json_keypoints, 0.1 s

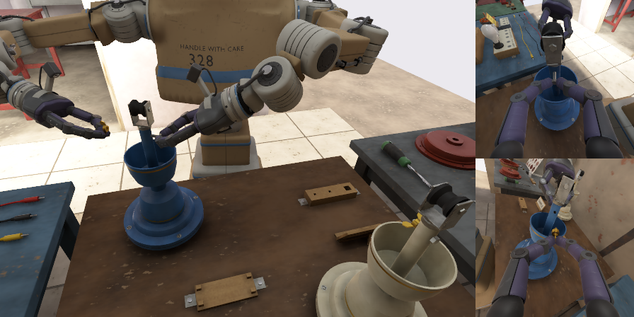R 425 -245 979, 31 89 -33, 93 -21 31, 0, tips 0 -6 146, 0 7 146. L 451 -114 986, -17 -86 -49, -98 19 -1, 3, tips 0 10 145, 0 -10 146. Base. Camera 889 9 1263, -79 3 -61, 4 100 1
{"right": {"points": [387.8, -352.0, 1018.5, 415.8, -242.9, 975.8, 434.4, -247.1, 982.0], "thumb": [0.0, -6.2, 145.6], "index": [0.0, 7.4, 146.5]}, "left": {"points": [471.3, -11.1, 1044.1, 439.8, -111.8, 985.7, 462.8, -116.3, 985.8], "thumb": [0.0, 9.8, 145.0], "index": [0.0, -10.2, 145.9]}, "base": [0.0, 0.0, 0.000]}

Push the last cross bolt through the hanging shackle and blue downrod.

{"right": {"points": [393.3, -320.4, 1015.7, 422.5, -211.8, 972.5, 441.0, -216.1, 978.7], "thumb": [0.0, 3.5, 141.1], "index": [0.0, -9.6, 138.0]}, "left": {"points": [470.5, -15.3, 1044.2, 440.8, -116.3, 985.8, 460.4, -120.2, 985.9], "thumb": [0.0, -11.5, 133.0], "index": [0.0, 21.7, 127.1]}}
